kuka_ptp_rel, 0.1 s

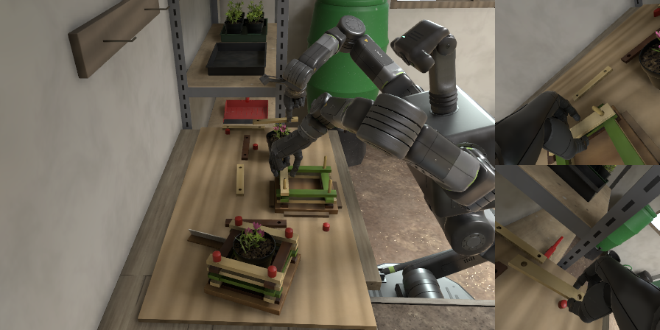R joints 150 44 -126 112 -83 108 -35, 471 -312 94, 1 0 -100, -2 -100 0, 8, tips 15 29 124, 15 61 126, 7 44 63, -10 42 57, -22 41 51. L joints 146 21 -114 115 83 -68 93, 502 28 84, 0 2 -100, -100 3 0, 18, tips 15 -24 125, 15 -70 126, 7 -44 65, -10 -42 57, -22 -42 52. Torso joints 120. Base. Camera 564 981 709, 4 -85 -53, -100 -3 -2

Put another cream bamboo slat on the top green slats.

R: PTP_REL {A1 -0.02, A2 -0.28, A3 0.33, A4 3.90, A5 1.77, A6 -0.50, A7 4.26}
R: GRIP(0.0)
L: PTP_REL {A1 0.60, A2 -0.16, A3 0.17, A4 -1.03, A5 1.39, A6 -1.19, A7 0.31}
L: GRIP(21.3)
L: SET_middle({middle_x -1.0, middle_y 0.0, middle_z 2.6})
L: SET_ring({ring_x 0.1, ring_y -0.4, ring_z -1.1})
L: SET_little({little_x 0.9, little_y 1.3, little_z 3.0})
SET_torso({t1 1.5})
